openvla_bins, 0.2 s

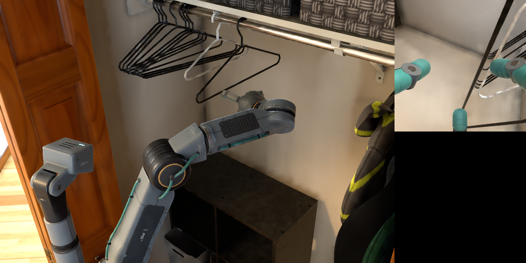R 122 -89 1373, -35 -20 92, 6 -98 -20, 72, tips 0 -44 146, 38 22 146, -38 22 146. Camera 2158, -5 -84 -54

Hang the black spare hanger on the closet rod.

124 154 134 109 139 114 127 128 128 128 128 128 128 128 128 128
